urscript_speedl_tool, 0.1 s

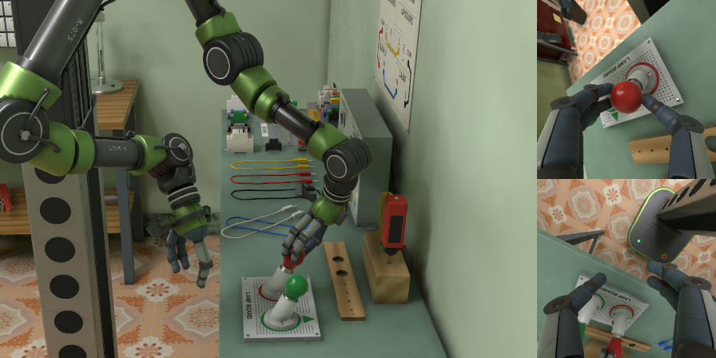R -143 791 1265, 0 100 0, -61 0 79, 56, tips 0 -37 145, 12 36 146, -12 36 147. L 69 803 1359, -56 78 -28, 38 54 75, 37, tips 0 28 145, 12 -26 146, -12 -25 146. Base. Camera 906, 1 42 91, 100 -1 0

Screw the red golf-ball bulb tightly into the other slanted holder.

speedl(in_tool([0.000, 0.000, 0.000, 0.00, 0.00, 0.00]), a=5) # right
rq_move(141) # right
set_thumb([0.000, 0.000, 0.000]) # right
set_index([0.000, 0.000, 0.000]) # right
set_middle([0.000, 0.000, 0.000]) # right
speedl(in_tool([-0.004, 0.000, 0.003, 0.00, 0.63, 1.98]), a=5) # left
rq_move(211) # left
set_thumb([0.000, 0.000, 0.000]) # left
set_index([0.000, 0.000, 0.000]) # left
set_middle([0.000, 0.000, 0.000]) # left
set_base([0.000, 0.000, 0.00])
